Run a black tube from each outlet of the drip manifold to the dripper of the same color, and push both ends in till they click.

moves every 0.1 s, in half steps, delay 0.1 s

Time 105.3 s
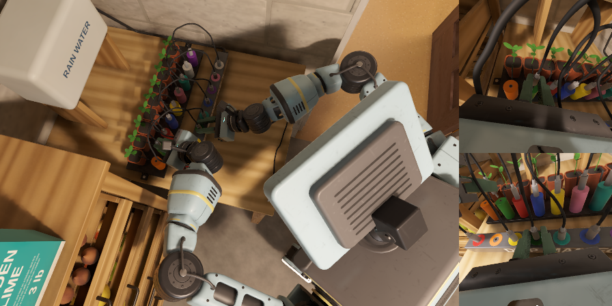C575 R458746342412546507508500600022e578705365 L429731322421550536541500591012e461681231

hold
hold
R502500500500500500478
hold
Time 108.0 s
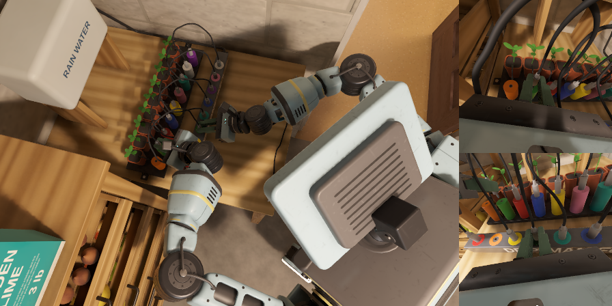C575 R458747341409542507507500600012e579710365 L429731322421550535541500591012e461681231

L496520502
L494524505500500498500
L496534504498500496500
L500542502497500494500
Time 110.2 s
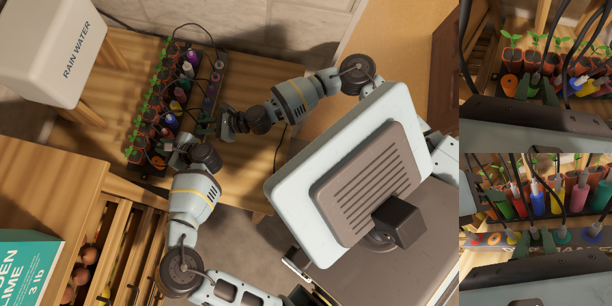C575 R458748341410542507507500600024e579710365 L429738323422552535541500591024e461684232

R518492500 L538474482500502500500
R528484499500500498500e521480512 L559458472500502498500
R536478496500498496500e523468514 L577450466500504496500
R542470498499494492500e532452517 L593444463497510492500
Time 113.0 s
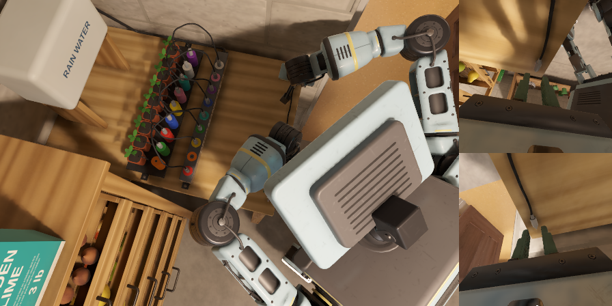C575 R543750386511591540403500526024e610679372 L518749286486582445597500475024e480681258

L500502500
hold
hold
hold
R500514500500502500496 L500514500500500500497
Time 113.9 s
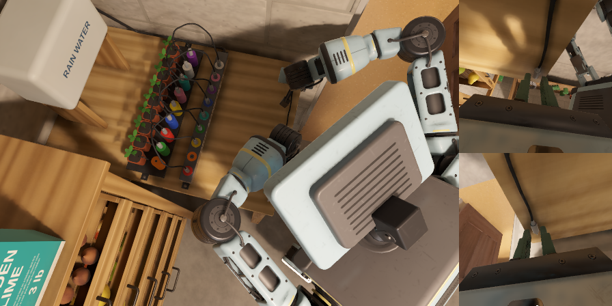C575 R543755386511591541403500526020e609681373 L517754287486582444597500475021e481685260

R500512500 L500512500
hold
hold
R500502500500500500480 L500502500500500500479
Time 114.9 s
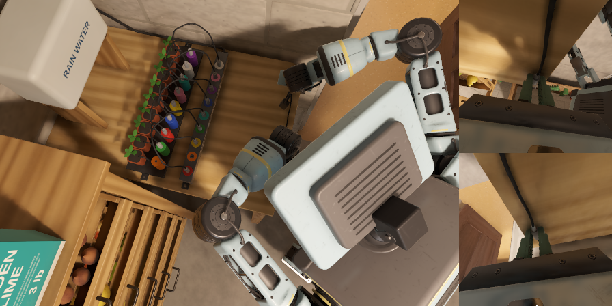C575 R542758386511590541403500526012e609683373 L518757287486582444597500475012e481687261

R490462485479516506500 L489460509522480496500
R477444474469526511500 L477442512534470495500
R466440463461532516500 L465434516542462496500
R453440452456538521500 L450428519548456499500e450444399
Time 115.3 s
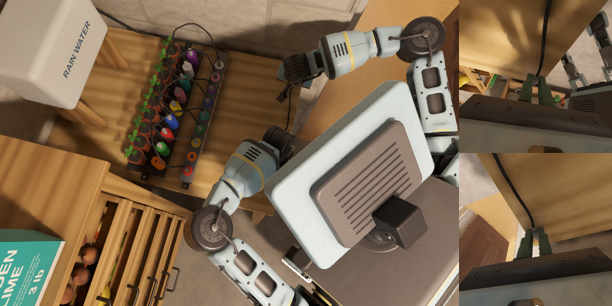C575 R540751383510596527407500536012e610681373 L515750288494589455599500488012e475681253

R446446445454540525500 L438430518551454503500e457448392
R440448440455542531500e502500500 L428430519553452509500
R435452436457544534500e508500501 L424434520554450513500
R431456435462542538500 L420440522552452519500
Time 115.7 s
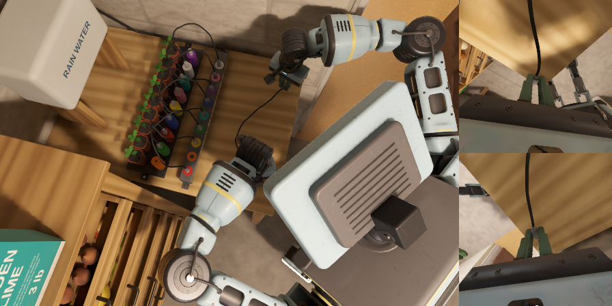C575 R529739372495600493421500562012e609681373 L502734292501600491598500522012e465670230

R427458433464540540500 L414444525549454523500e486484423
R423460429466540544500 L406446526547452527500e486500439
R416464426470540545500 L398450528545452532500e488510459
R412468422475538547500 L390456529540454534500e490514479
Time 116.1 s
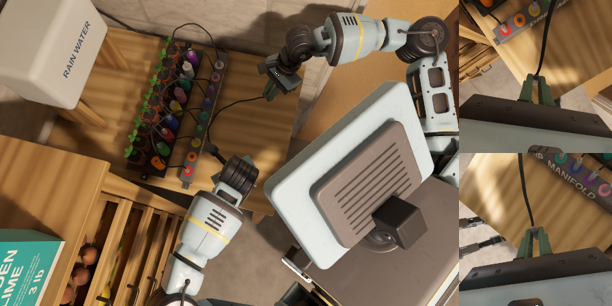C575 R513729357461588474444500583012e612683373 L484722297482595526583500555012e462667213

R410472423480534544500 L388464529534458535500
R414482428486528540500 L398478526527464533500
R423490437489522533500 L412490521521472528500
R428498443493520529500 L421496518517476524500
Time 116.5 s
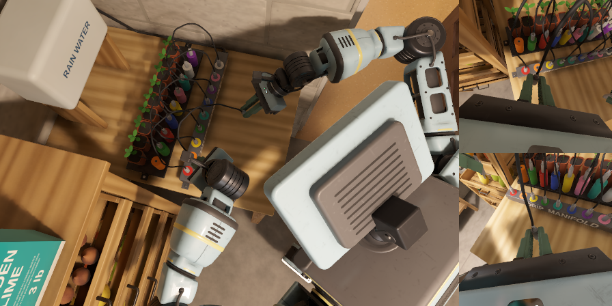C575 R495723342430567476467500594012e608682373 L461714303451578539562500578012e460669210

R428508447494516523500 L429506513512482521500
R428516447496512519500 L435512511510486517500e497512510
R423524450496512517500e425574492 L434522507507486513500e494514505
R411536451498514516500e412598485 L432534505505490512500e492520505
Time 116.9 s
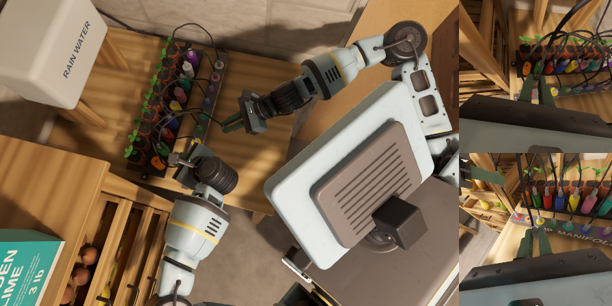C575 R479724330417553482478500598012e595682369 L445714306435566538550500587012e459671212

R407546457497514514500e411594471 L432546503505492510500
R414550462499510512500e418582462 L436550504505494510500
R429546473499508510500e440570466 L448546507505494508500
R450534487499506506500 L463536510503496506500
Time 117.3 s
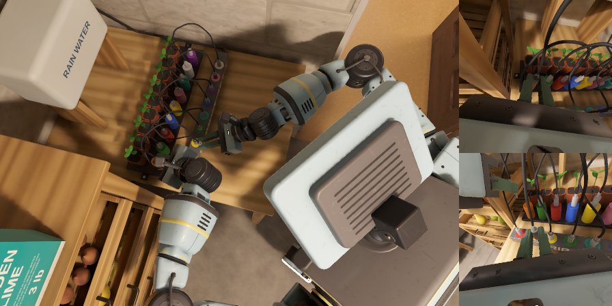C575 R460733321411544488487500599012e576700364 L431723307427559535544500590012e457677214

R471524495500504504500 L477526508500496504500
R488512497 L490512505
hold
R500500500
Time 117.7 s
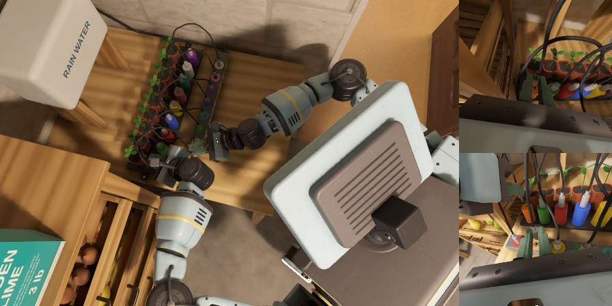C575 R453738319409541491490500599012e570708360 L425729309425556534541500591012e457681216

hold
L500500500
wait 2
R503508494 L504504504
R505518489 L507508507
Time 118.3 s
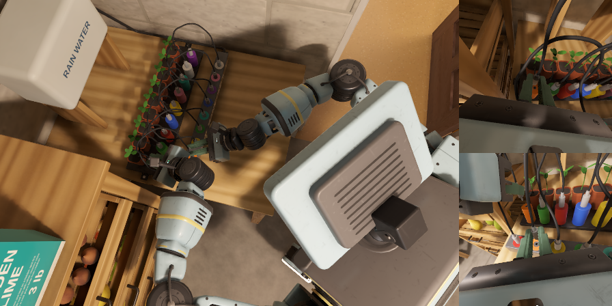C575 R453739319409541491490500599012e570708360 L425729309425556534541500591012e457681216

R505520491 L507510507
R502516496 L502510504
R496516498 L500510502
R494522499 L500512500
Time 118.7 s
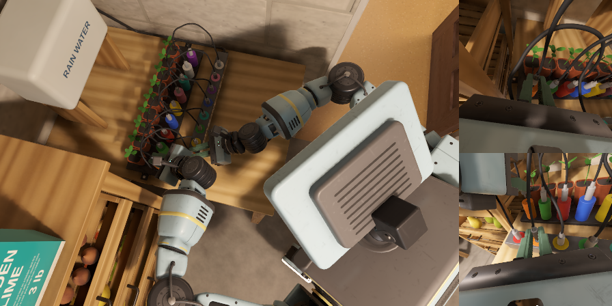C575 R453743317409541491490500599012e570712359 L426731310425556534541500591012e457682218

R498532500500500496500 L498516502
R502540500499500494500e493506495 L498522502
R502552502501500490500e491504493 L498526502
R502556502501502486500 L498528500500500496500
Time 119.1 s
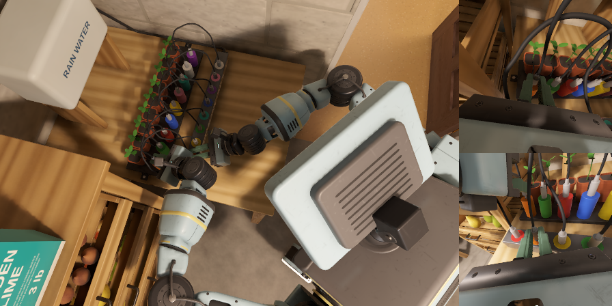C575 R453745317409540491490500599012e570714359 L426734310424556534541500591012e457683219

R502558502500502484500 L498536500497502492500
R502554502 L500546500495502490500
R502538502499500490500 L500546500493500491500
R502528502499500492500 L500552500493500489500
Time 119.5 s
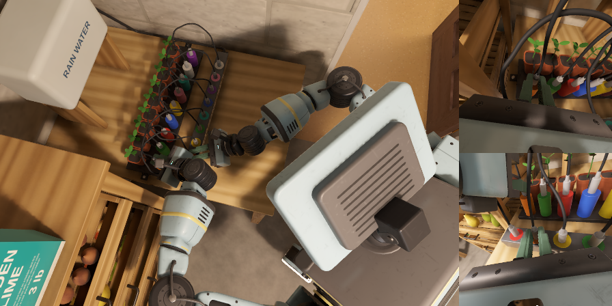C575 R453747317409541491490499599012e569714358 L426735310424555535541499591012e456685219

R502522502499500492500 L500552500493500487500
R500518502499500494500 L500548500
R500512502500500496500 L500528500495502492500
R502506502500500498500 L500512500498502498500e502492500
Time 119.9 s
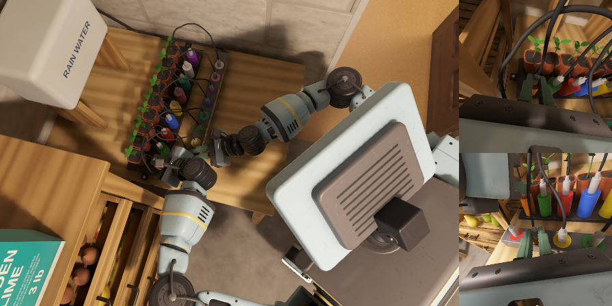C575 R453747317409541491490499600012e570715358 L426736310424556534540500591012e456686219

R502504502 L500508500e502492500
L500506500
L500506500500500500500
hold
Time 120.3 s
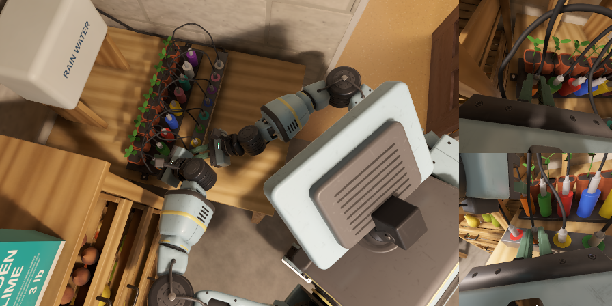C575 R453747317409541491490500600012e570716359 L426736310425556534541500591012e456684219

hold
R502508502500500496500 L500518502495500492500
R502510502 L500528502495500486500
L500538500495500486500
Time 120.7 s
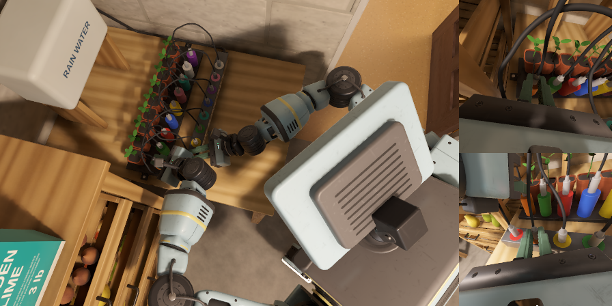C575 R453747317409541491490500600012e570715358 L426736310425558533541500591012e456684219

R502510502500500496500 L500546500495502488500
hold
hold
L500546500493500489500
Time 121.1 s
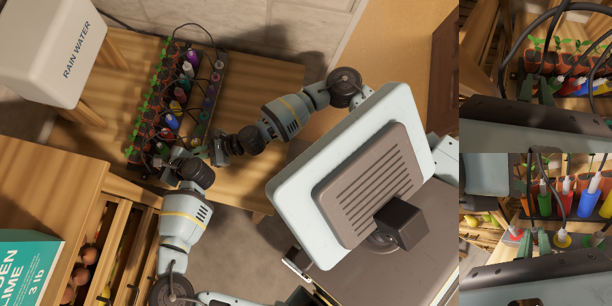C575 R453747317409541491490500600012e570715358 L426736310426558534541499591012e456685219

L500542500493500491500
R502508502 L500524500496502496500
R502506502500500498500 L500506500500502500500
R502504502 L500502500
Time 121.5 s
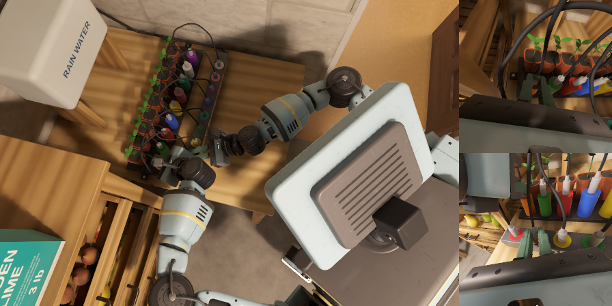C575 R453747317409541491490500600012e570715358 L426737310426558533541500591012e456685219

hold
L500502502500500500500
hold
hold
R502504502500500498512 L500502500500500500512
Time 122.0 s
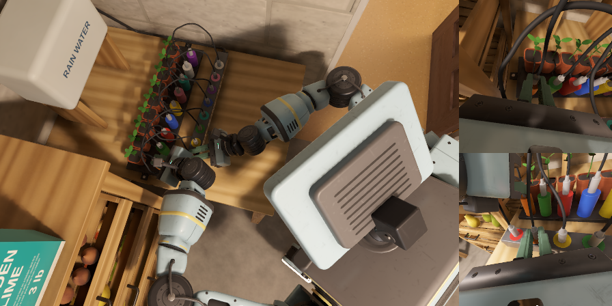C575 R453747317409541491490500600012e570716359 L426737310426558534541500591012e456685219

hold
hold
hold
R502500500 L502498498
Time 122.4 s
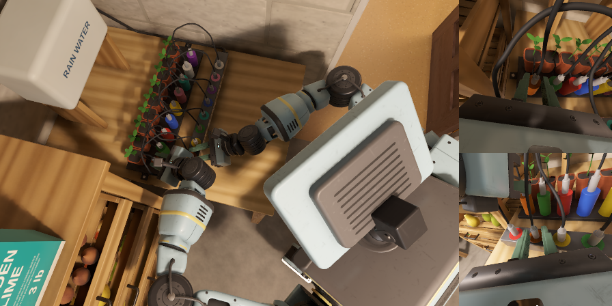C575 R453747317409541491490500600024e570715359 L426737311426558534541500591024e456685219

R520490502 L517486492
R543476506e531482525 L537470484500500498500e505474489
R563458510500500498500e546462536 L557454472498500496500e506462479
R573448511499500494500e552450537 L572444461497500494500e507458473
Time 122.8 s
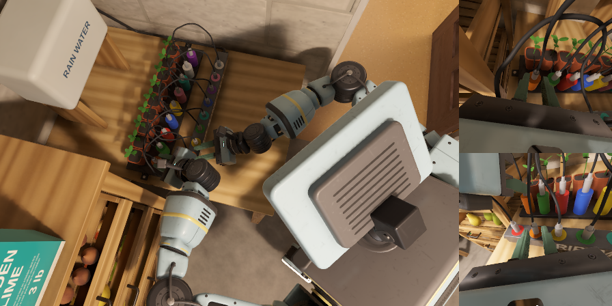C575 R459744318409542491490500600024e573714361 L431733308427559533541500591024e456683217

R572464517501500488500e552448533 L584438451495500488500e509456467
R566494519502500482500e545452526 L589442443492500485500e511456467
R552514521502500480500e532460517 L581450446490498483500e511460471
R538520520502500482506e523468510 L569458451492498483506e512468475
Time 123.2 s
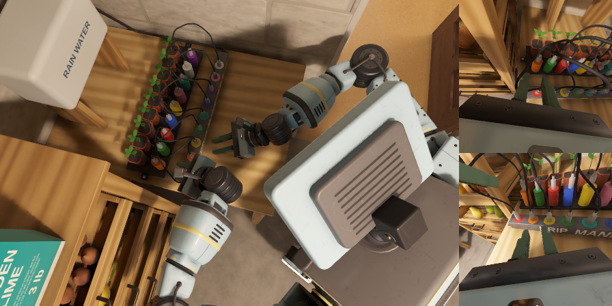C575 R474738321414550492490500600024e584703368 L449720297432566531542500591024e458673211

R526518515502500484500 L553468463493500487500
R517508508501500490500 L536480474495500490500
R509504505 L517492486
R502502504500500498500 L506498497
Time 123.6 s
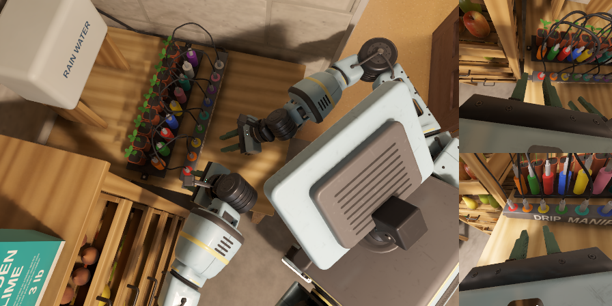C575 R479741324419558492490500600030e588698370 L459714290438573528541500591030e460668206

hold
hold
hold
hold
